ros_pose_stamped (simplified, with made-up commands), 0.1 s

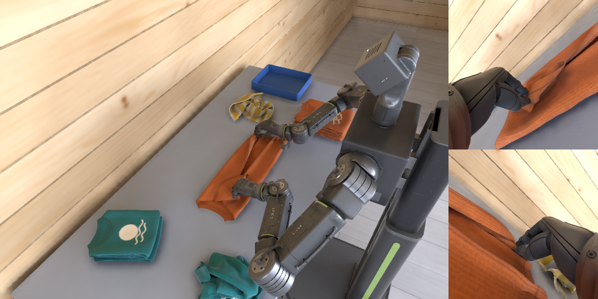R 527 -179 22, 67 0 -74, 74 -1 67, 0, tips 13 31 104, 18 43 106, 8 45 106, -11 39 102, -23 40 92. L 438 168 34, 50 0 -87, -87 1 -50, 0, tips 12 -33 104, 18 -43 106, 3 -41 107, -10 -38 102, -23 -40 92. Base. Camera 53 843 981, 40 -61 -68, -86 -50 -5
right_pose: {position: {x: 0.5266, y: -0.1790, z: 0.0217}, orientation: {x: 0.663, y: 0.658, z: 0.253, w: 0.253}}
right_gripper: {position: 0.0000}
right_thumb: {thumb_x: 0.0131, thumb_y: 0.0313, thumb_z: 0.1045}
right_index: {index_x: 0.0184, index_y: 0.0429, index_z: 0.1057}
right_middle: {middle_x: 0.0077, middle_y: 0.0447, middle_z: 0.1064}
right_ring: {ring_x: -0.0109, ring_y: 0.0386, ring_z: 0.1024}
right_little: {little_x: -0.0229, little_y: 0.0399, little_z: 0.0919}
left_pose: {position: {x: 0.4381, y: 0.1684, z: 0.0338}, orientation: {x: -0.681, y: 0.685, z: -0.182, w: 0.184}}
left_gripper: {position: 0.0000}
left_thumb: {thumb_x: 0.0121, thumb_y: -0.0326, thumb_z: 0.1041}
left_index: {index_x: 0.0181, index_y: -0.0428, index_z: 0.1057}
left_middle: {middle_x: 0.0033, middle_y: -0.0411, middle_z: 0.1068}
left_ring: {ring_x: -0.0103, ring_y: -0.0380, ring_z: 0.1023}
left_little: {little_x: -0.0228, little_y: -0.0403, little_z: 0.0920}
base: {forward: 0.0000, left: 0.0000, turn_left: 0.000}

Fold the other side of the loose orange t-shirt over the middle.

right_pose: {position: {x: 0.5246, y: -0.1790, z: 0.0211}, orientation: {x: 0.663, y: 0.658, z: 0.252, w: 0.253}}
right_thumb: {thumb_x: 0.0175, thumb_y: 0.0635, thumb_z: 0.0870}
right_index: {index_x: 0.0152, index_y: 0.0227, index_z: 0.0953}
right_middle: {middle_x: 0.0044, middle_y: 0.0330, middle_z: 0.1008}
right_ring: {ring_x: -0.0109, ring_y: 0.0385, ring_z: 0.1023}
right_little: {little_x: -0.0236, little_y: 0.0401, little_z: 0.0918}
left_pose: {position: {x: 0.4359, y: 0.1683, z: 0.0335}, orientation: {x: -0.681, y: 0.686, z: -0.182, w: 0.184}}
left_thumb: {thumb_x: 0.0169, thumb_y: -0.0628, thumb_z: 0.0877}
left_index: {index_x: 0.0156, index_y: -0.0230, index_z: 0.0957}
left_middle: {middle_x: 0.0047, middle_y: -0.0288, middle_z: 0.1002}
left_ring: {ring_x: -0.0102, ring_y: -0.0376, ring_z: 0.1020}
left_little: {little_x: -0.0227, little_y: -0.0403, little_z: 0.0920}
